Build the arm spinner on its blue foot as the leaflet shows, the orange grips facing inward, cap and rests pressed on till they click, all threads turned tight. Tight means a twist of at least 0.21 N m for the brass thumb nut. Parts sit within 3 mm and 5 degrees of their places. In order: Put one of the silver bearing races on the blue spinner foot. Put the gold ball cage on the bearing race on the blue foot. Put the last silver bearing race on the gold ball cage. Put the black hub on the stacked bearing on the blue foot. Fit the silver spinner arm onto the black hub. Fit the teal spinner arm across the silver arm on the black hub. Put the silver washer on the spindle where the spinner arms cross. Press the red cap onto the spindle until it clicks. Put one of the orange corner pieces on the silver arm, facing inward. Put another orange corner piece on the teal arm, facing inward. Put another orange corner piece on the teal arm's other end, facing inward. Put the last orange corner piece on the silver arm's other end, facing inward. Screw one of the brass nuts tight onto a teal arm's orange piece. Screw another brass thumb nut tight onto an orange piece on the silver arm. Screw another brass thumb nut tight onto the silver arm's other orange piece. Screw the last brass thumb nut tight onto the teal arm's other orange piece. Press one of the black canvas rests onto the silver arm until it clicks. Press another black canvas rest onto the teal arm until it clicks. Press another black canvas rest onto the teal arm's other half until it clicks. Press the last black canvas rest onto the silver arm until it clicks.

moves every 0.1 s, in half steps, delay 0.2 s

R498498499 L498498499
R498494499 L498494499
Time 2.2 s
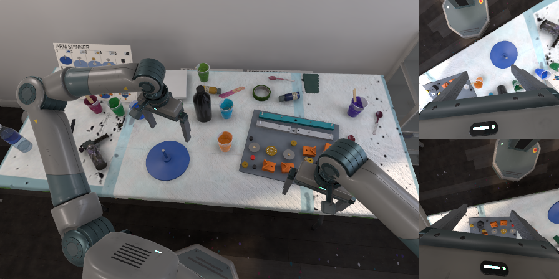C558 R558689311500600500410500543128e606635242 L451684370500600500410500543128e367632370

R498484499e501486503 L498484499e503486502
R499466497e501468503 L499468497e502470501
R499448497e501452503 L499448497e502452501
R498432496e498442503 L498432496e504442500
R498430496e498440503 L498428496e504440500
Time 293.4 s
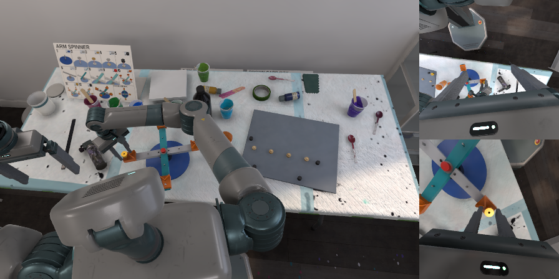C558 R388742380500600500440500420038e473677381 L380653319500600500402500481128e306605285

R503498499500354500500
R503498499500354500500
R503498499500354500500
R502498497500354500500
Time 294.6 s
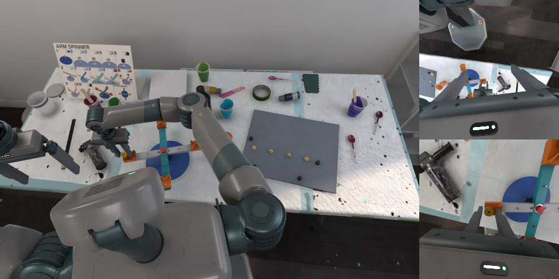C558 R388742380500600500599500513038e473670382 L380653319500600500402500481128e306605285

hold
R503498499
hold
hold
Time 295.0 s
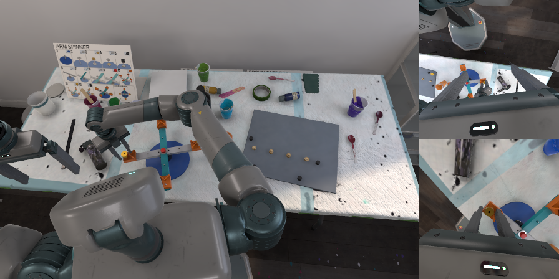C558 R387742380500600500572500569038e472668382 L380653319500600500402500481128e306605285

hold
R502498497501500503462
hold
R503496499
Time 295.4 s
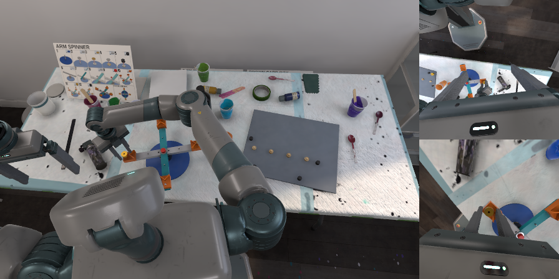C558 R388742380500600500571500570038e472667383 L380653319500600500402500481128e306605285

R503496499500500500500
R503498499500508500500
R503498499500544500500
R503498499500586500500
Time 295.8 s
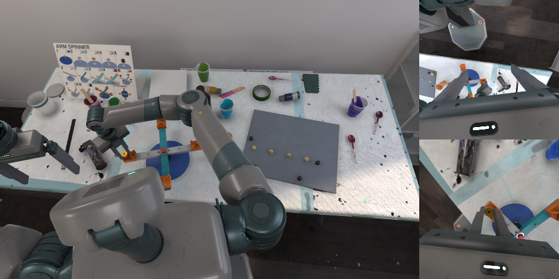C558 R388742380499600500571500570027e473668383 L380653319500600500402500481128e306605285

R504498498500620500500
R504498498500636500500e493512496
R504498498500642500500
R503498499500646500500
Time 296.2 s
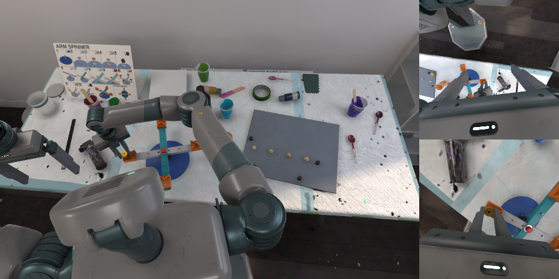C558 R388742380500600500591500542027e473669383 L380653319500600500402500481128e306605285

R503498499500646500500
R503498499500648500500e494516494
R504498498500646500500
R504496498500646500500
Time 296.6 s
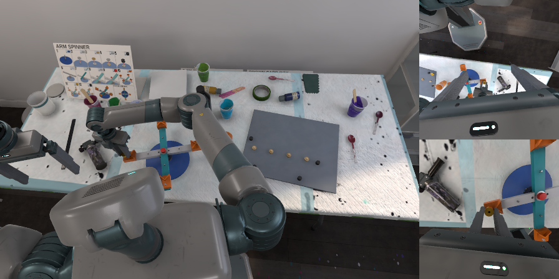C558 R388742380500600500591500459027e473672382 L380653319500600500402500481128e306605285

R504498498500646500500
R504498498500646500500
R503498499500648500500e491520492
R501498498500648500500
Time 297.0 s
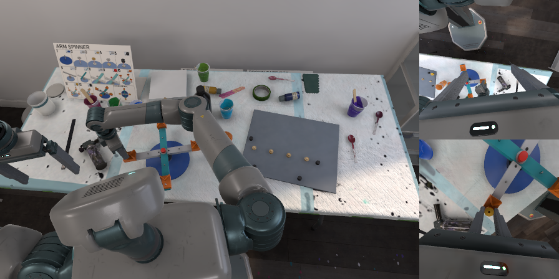C558 R388742380500600500536500407027e473675381 L380653319500600500402500481128e306605285

R501498498500646500500
R502498497500646500500
R502496497500646500500e496524491
R502496497500642500500
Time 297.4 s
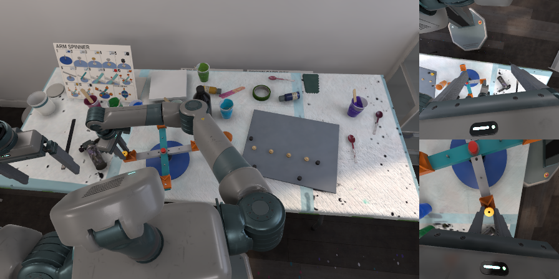C558 R388742380500600500460500408027e472679380 L380653319500600500402500481128e306605285

R502498497500618500500
R503498499500590500500
R502498497500482500500
R502498497
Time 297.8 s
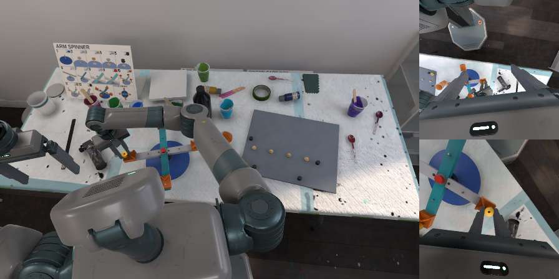C558 R388742380500600500413500451026e472681379 L380653319500600500402500481128e306605285

hold
hold
hold
R502498501500508500500
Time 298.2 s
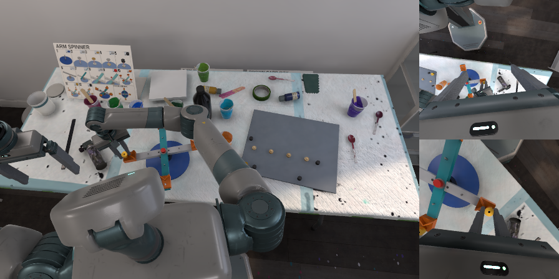C558 R388742380500600499415500447025e472682379 L380653319500600500402500481128e306605285

R503498499500520500500
R503498499500530500500
R502498497500534500500
R502496497500528500500
